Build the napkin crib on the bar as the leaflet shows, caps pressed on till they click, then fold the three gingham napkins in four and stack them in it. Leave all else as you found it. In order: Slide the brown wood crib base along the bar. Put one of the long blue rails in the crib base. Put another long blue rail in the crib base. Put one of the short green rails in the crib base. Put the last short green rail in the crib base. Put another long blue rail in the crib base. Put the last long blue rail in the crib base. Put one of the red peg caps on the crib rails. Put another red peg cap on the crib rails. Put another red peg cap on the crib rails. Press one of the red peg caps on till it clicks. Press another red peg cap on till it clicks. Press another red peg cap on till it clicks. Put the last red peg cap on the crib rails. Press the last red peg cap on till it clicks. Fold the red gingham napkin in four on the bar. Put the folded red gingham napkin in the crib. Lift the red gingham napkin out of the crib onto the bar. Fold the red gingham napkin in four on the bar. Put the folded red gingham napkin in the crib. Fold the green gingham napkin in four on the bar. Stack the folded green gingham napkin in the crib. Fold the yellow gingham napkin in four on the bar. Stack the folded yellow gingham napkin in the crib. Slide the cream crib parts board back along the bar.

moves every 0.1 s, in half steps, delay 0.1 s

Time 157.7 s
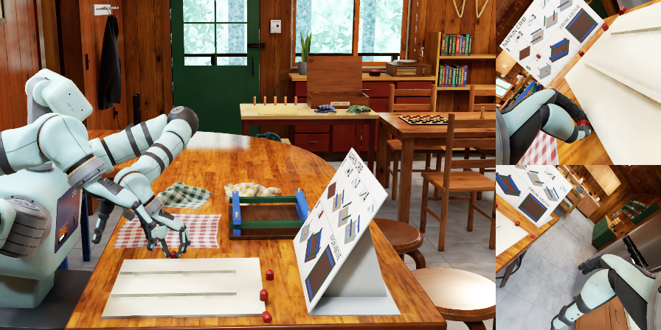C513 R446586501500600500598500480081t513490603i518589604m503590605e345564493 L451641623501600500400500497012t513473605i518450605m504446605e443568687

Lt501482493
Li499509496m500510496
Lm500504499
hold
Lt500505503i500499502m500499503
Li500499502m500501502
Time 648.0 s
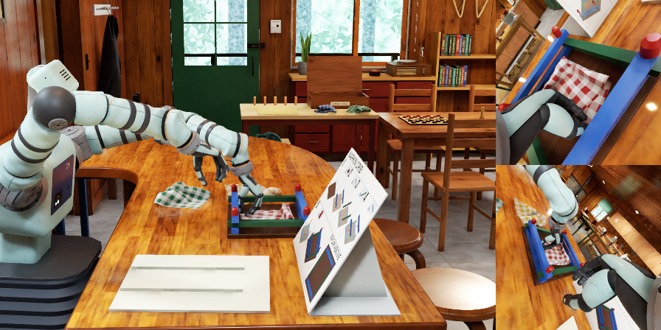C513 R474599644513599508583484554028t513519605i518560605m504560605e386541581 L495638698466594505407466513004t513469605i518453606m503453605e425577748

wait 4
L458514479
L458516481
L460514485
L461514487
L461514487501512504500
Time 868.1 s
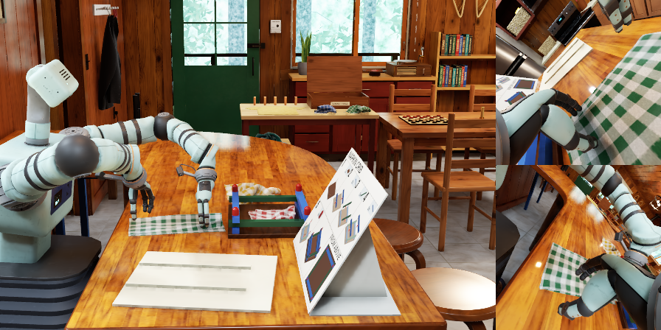C513 R423628664496600501533500594054t513506604i517573605m504573605e400564571 L465641685500600500489500599049t513492605i518429605m503429605e419586770

hold
hold
hold
L496502499
L496506499
L494506499
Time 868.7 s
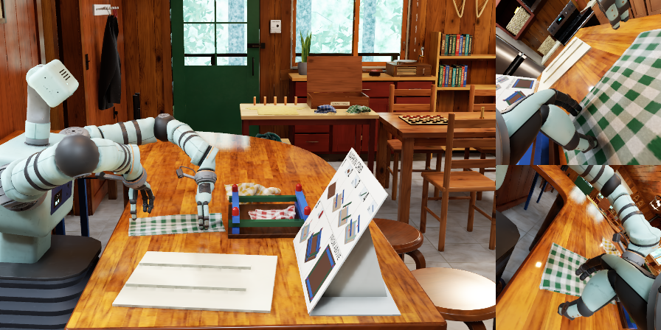C513 R423628664497600501533500594054t513506604i517573605m504573605e400564571 L465642686500600500489500599049t513492605i518429605m503430605e419587770

hold
L496504501
hold
hold
L496506501
Lt500501499
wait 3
L496506499t500505500i500494500m500494500
L497504496t500509501i501489500m501488501
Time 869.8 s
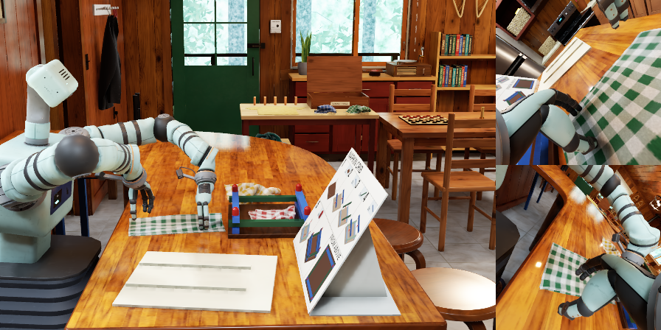C513 R423628664497600501533500594054t513506604i517573605m504573605e400565572 L465643686500600499489501599050t512492604i518429605m503430605e419587771

L497504494i501487499m501486500
L495506491i500490499m500489500
L495506491i500498500m500492500
L497504494i499503501
L497504496t501497500i500506501m500501500
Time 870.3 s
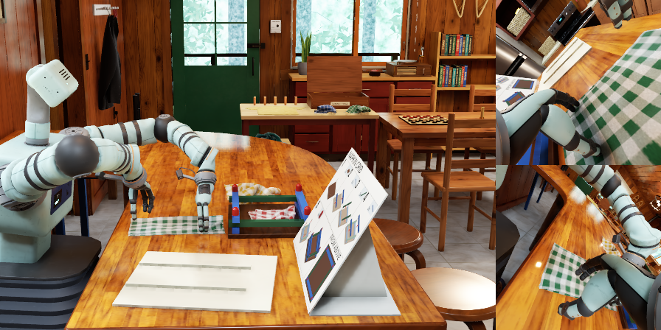C513 R423628664497600501533500594054t513506604i517573605m504573605e400564572 L465643684500600499489501599071t512501605i518416605m504418605e420587769

Lt501489501i499510501m500507500
Lt501479500i500514501m500510500
Lt501478499i500514500m500510500
L496506501t501488499i500508500
Lt500493498i500508499m500509500
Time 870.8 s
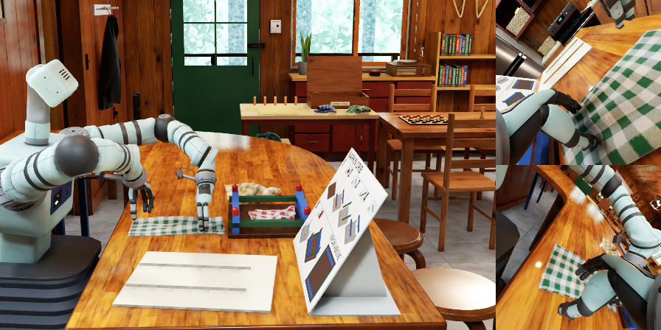C513 R423628664497600501533500594054t513506604i517573605m504573605e400564572 L465642683500600500489500599046t513486605i518430606m504425605e420587769

Li500508499m500510500
Lt500500499i500507499
L496506501t500501500m500505500
Lm500503500
Lt500502500
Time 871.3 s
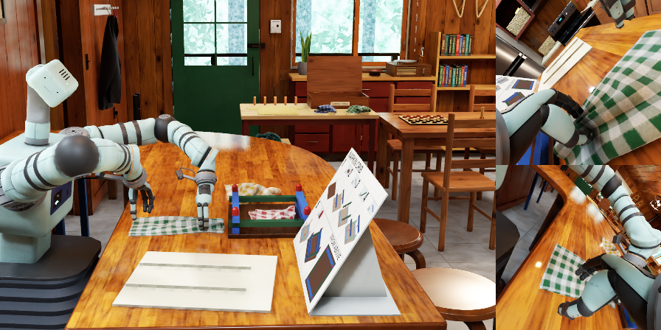C513 R423628664496600501533500594054t513506604i517573605m504573605e400564571 L465643683500600500489500599030t513480604i518438605m504437605e420587769

hold
L496504503
L495504505
Lt500501501
L496504503
L496504503
L495504505t500501500
hold
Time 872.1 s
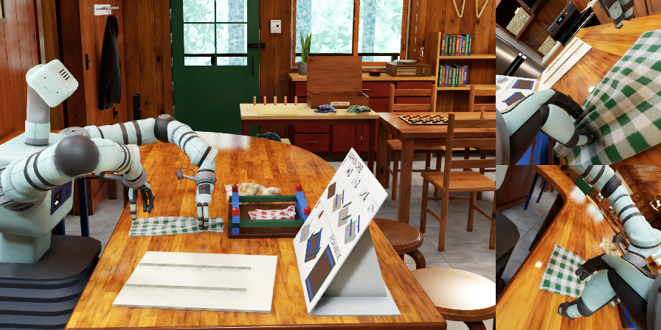C513 R423628664497600501533500594054t513506604i517573605m504573605e400564572 L465643684500600500489500599031t513482604i518438605m504438605e420587769

L495502505
hold
L496502503
L496502503
L496502503
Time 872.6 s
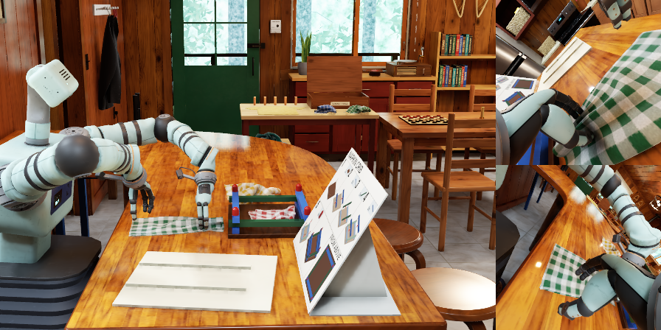C513 R423628664496600501533500594054t513506604i517573605m504573605e400564572 L465643685500600500489500599032t513483604i518439605m504438605e420587770

L496500503
hold
L496500503
hold
hold
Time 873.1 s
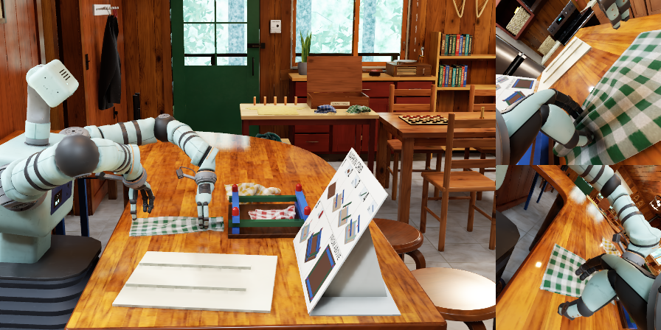C513 R423628664496600501533500594054t513506604i517573605m504573605e400564571 L465643685500600500489500599032t513483604i518439605m504438605e420587770

hold
Lt500502501i500497501m499498501
L496502499t500510501i500490501m499490501
Lt500517500i500482500m500483500
Lt500517500i500482500m500483500
Lt500512499i500485499m500485499
Li500493499m500489499
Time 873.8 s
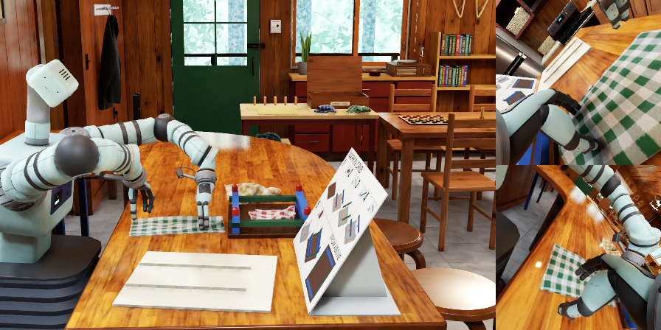C513 R423628664497600501533500594054t513506604i517573605m504573605e400564571 L465642686500600500489500599061t513497605i518423606m503424605e420587770

Li500499499
Li500502500
hold
Lm500500501
Lm500501500
Lm500502500
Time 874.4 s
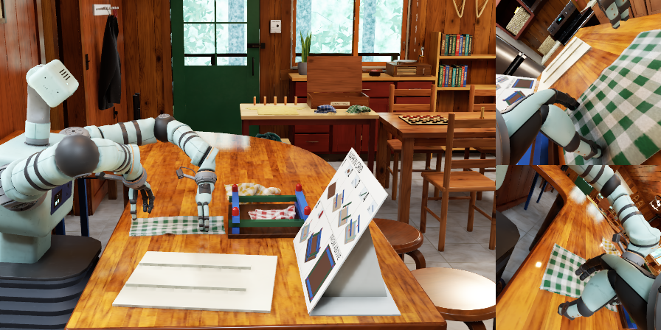C513 R423628664496600501533500594054t513506604i517573605m504573605e400564571 L465643685500600500489500599074t513503604i518418605m503414605e420587770

Lm500503500
Lm500503501
Lm500503501
Lm500503501
hold
hold
Lm500502500
hold
Lm500503500
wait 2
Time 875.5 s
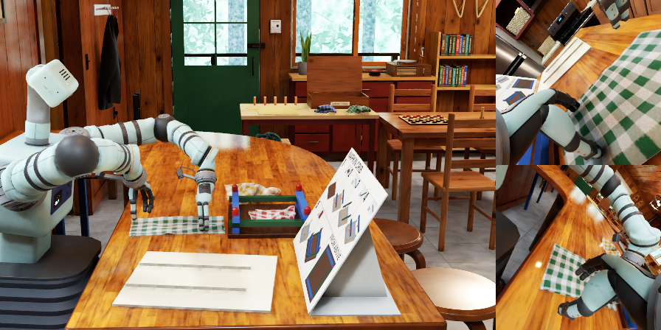C513 R423628664496600501533500594054t513506604i517573605m504573605e400564571 L465643685500600500489500599072t513503604i518419605m503419605e420587770

L494502499t500503500i500497500m500499500
Lt500508499i500493499m500492500
L496502498t500507499m500490500
Li500496499m501490500
L496502498m501493500
L496502498
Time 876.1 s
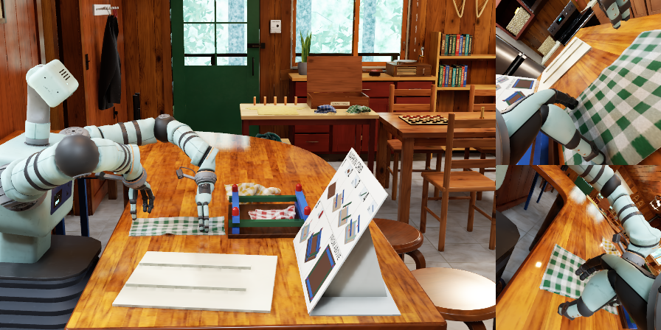C513 R423628664497600501533500594054t513506604i517573605m504573605e400564572 L465643685500600500489500599081t513511603i518412604m504409605e420587770

Lm500498500
hold
L494502499m499501500
hold
Lm500502500
Lm500502500
L496500499t500497501i500507501m500506500
R498502504500504500500 L496488499t500492501i500513501m500511500
R499502506500506500500 L496476501t500489501i500514501m500513500
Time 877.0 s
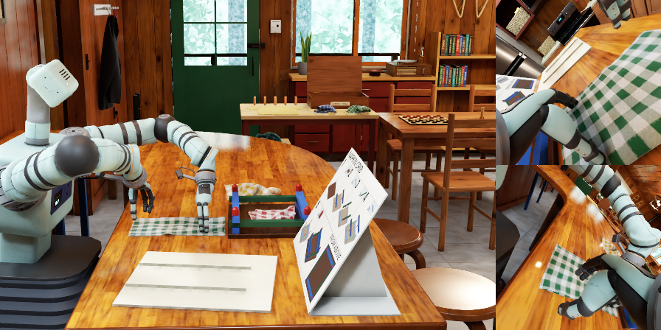C513 R423628664496600501533500594054t513506604i517573605m504573605e400564571 L465643685500600500489500599081t513510603i518413604m503409605e420587770

R501502506498510500500 L494466503500496500500t500488500i500506500m500513500
R503502504498514500500 L492464503500490500500t500496500m500501500
R505504505500514500500 L491472505500486500500t500488501i500509500m500504500
R505504505500514500500 L489486509500484502500t500497500i500502500
R505502505500514500500 L487492508500482502500t500492500i500504500
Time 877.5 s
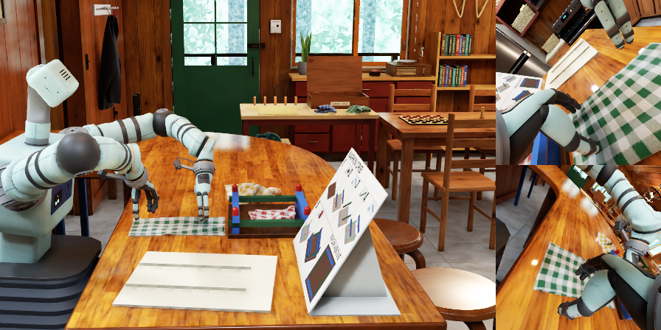C513 R426628665496600502543500591054t513506604i517573605m504573605e400563573 L464635685500600500483500598060t513497605i518426605m504422605e418582771

R505502505500512500500 L489494509500480502500t501483498i500509500m500507500
R505502505500512500500 L489494507500480502500t500502500i500498500m500502500
R505502505500514500500 L489494509502480500500
R503504504500514500500 L487492508502482500500
R503504504500514500500 L487492508500482502500
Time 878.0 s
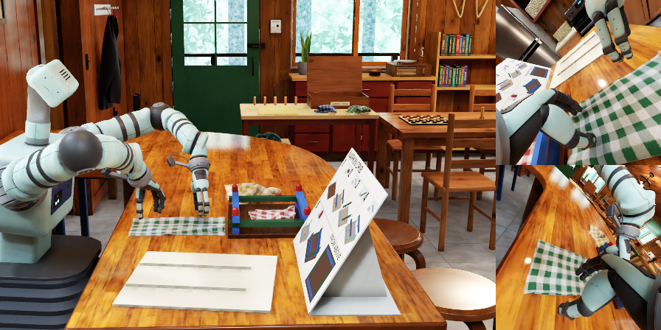C513 R429628665496600503554500584054t513506604i517573605m504573605e401562574 L462633688498600499465500594049t513490605i518429605m504428605e415578775

R505504505500514500500e520508519 L489494507500480502500e510502483
R505504505500514500500 L487494506500480502500
R505504507500514500500 L487494508500482502500
R505504507500514498500 L487494508500482502500
R503504506500514498500 L485498506500482500500
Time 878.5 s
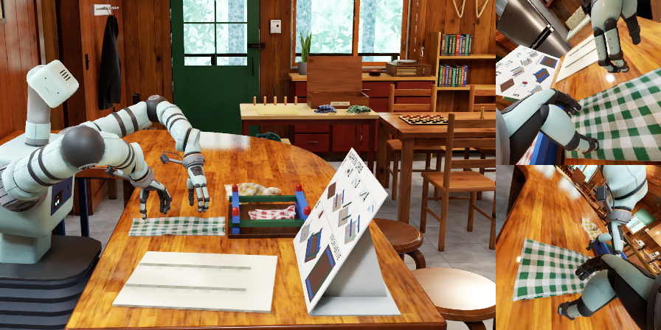C513 R433628666496600504564500576054t513506604i517573605m504573605e402561577 L460631690496600498449500586055t513494605i518427605m504427605e412572777

R503504506502514500500 L485500504500480500500
R503506506502512500500 L484502502500480500500
R503506504500512500500 L484504502500482500500
R505506505500514500500 L484504502500482500500
R505506507500514500500 L484504502500482500500
